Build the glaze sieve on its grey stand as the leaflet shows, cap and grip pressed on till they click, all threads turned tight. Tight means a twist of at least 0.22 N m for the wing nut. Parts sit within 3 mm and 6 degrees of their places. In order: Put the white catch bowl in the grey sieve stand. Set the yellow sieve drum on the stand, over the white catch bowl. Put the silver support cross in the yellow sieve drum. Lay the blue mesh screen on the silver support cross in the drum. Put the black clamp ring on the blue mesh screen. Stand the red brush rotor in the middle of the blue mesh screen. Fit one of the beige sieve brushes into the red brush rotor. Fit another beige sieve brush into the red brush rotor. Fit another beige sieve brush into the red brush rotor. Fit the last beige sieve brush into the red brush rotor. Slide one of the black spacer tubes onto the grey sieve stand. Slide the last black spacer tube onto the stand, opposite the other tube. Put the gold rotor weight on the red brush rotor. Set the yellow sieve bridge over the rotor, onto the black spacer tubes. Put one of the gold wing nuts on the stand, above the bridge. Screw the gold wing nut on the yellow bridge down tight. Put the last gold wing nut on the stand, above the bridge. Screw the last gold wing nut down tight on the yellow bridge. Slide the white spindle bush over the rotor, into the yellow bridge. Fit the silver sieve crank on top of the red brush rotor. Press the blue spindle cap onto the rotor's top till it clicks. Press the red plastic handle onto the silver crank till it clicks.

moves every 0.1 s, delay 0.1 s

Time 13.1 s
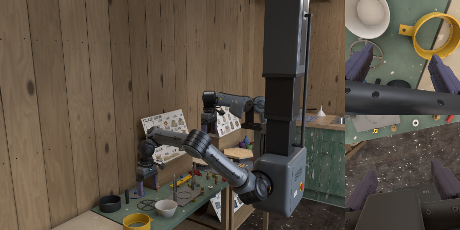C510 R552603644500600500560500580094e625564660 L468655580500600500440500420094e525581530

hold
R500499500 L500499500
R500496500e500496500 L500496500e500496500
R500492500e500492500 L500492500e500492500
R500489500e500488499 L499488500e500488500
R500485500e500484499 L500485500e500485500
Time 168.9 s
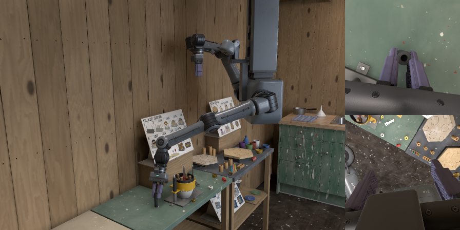C510 R543522704500600500496500600094e590482763 L476680613484590460407500537018e552583637

L504479503
L509466507e502469463
L517459516
L522455520
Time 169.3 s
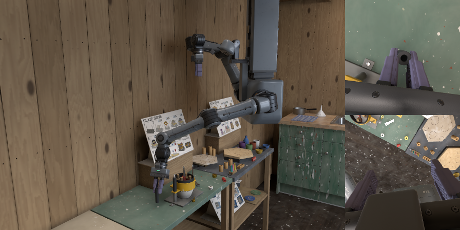C510 R543522704500600500496500600094e590482763 L479669615484590460407500537018e553570622

L526457523
Re500500501 L528459525e505465484
L529459526e504457493
L530460525e504453499
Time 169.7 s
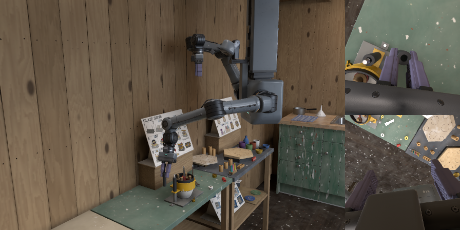C510 R543522704500600500496500600094e590483763 L491650626483590461407499538018e555554614

L530461525e504452506
L530462526e505452511
L530465526e507452515
L531476527e507456520
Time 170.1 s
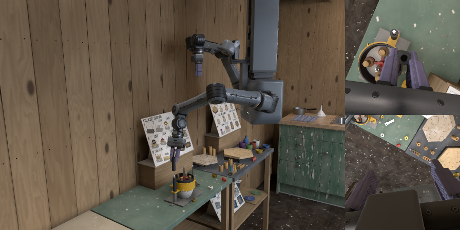C510 R543522704500600500496500600094e590483763 L504633637483590461407499537018e558533617

L534489530e504468522
L538500533e500482521
L539506534e497488526
L532508528e497491524
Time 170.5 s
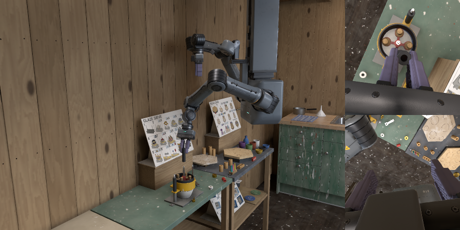C510 R543522704500600500496500600094e590483763 L520629650484590461407500537018e559522627

L522506519
L512503510
L504501504500500500500
hold
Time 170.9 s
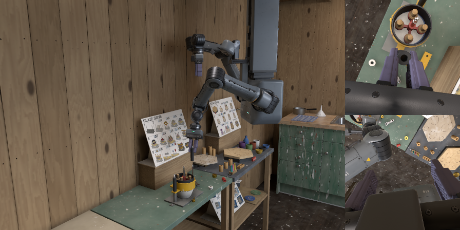C510 R543522704500600500496500600094e590483763 L529631657484590460407500537018e558522631

hold
L499505500
L499511500
L500514500
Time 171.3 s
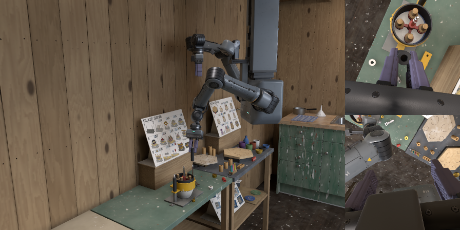C510 R543522704500600500496500600094e590483763 L529633657484590460407500537018e557523632

L500513500
L500511501
L500507500
L500504499
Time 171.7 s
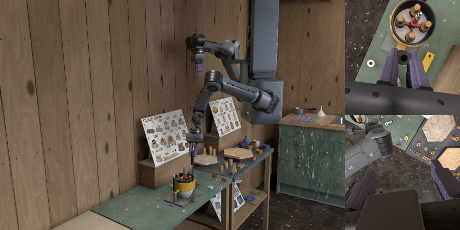C510 R543522704500600500496500600094e590483763 L529638657484590460407500537018e555527633

hold
hold
hold
L500509500
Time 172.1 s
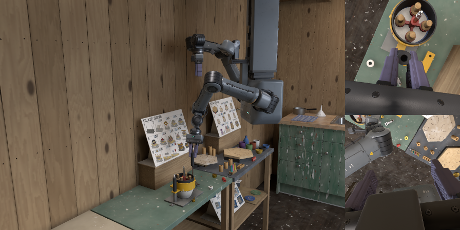C510 R543522704500600500496500600094e590483763 L529639657484591461407500537018e555527632

L500520500
L500528500
L500533500e491523509
L499534500e492522509
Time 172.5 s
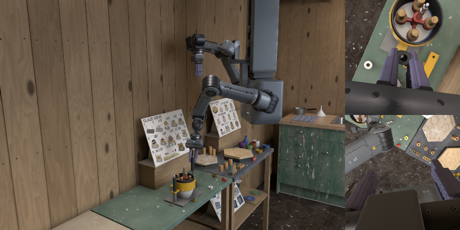C510 R543522704500600500496500600094e590483763 L529650657484590460407500537018e552535635

L499533500
L500525500
L499516500e497516498
L500508499e499510496
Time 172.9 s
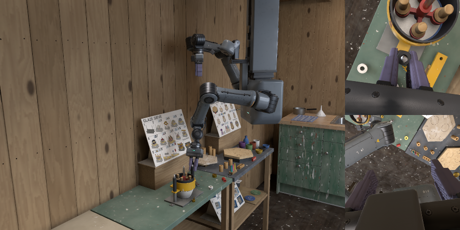C510 R543522704500600500496500600094e590482763 L529661657484590460407500537018e550544637

Le500503498
hold
hold
L500501500500500500511
hold
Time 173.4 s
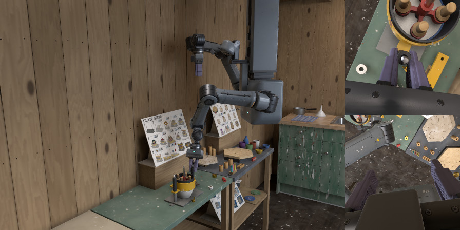C510 R543522704500600500496500600094e590483763 L529662657484590460407500537018e550545637

hold
hold
hold
hold
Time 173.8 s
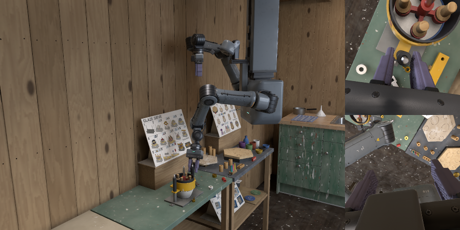C510 R543522704500600500496500600094e590483763 L529662657484590460407500537029e550545637

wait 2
L501491504
L502481507
L503470508
L504466509501500500517
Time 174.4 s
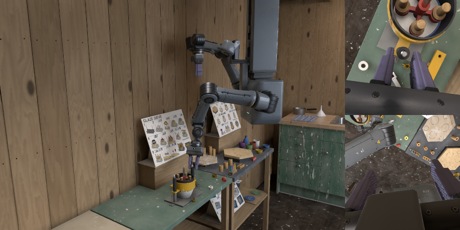C510 R543522704500600500496500600094e590483763 L530654660484590460407500537029e551540637

L508477513502498500500
L514494518505495500500
L520511527507492500500
L525522533509490500500e494518510
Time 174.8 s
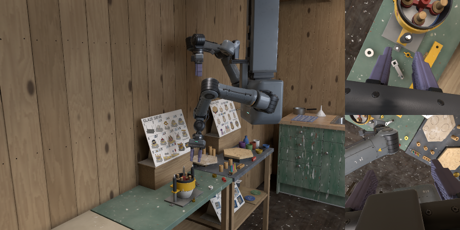C510 R543522704500600500496500600094e590483763 L536650668486593466405497530046e551538637

L528528538510490500500e493523512
L528528538510489500500e494525512
L529529539511489499500
L529528538511489499500
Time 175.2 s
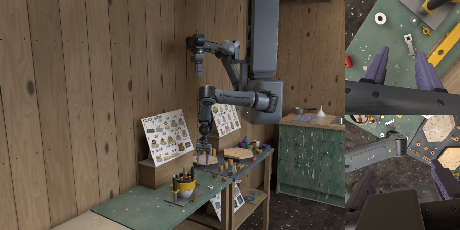C510 R543522704500600500496500600094e590483763 L549663684491597479401494514046e549549642

L528527539510489499500
L528528538510489498500
L529528538510489498500
L527525536509489498500e502530515
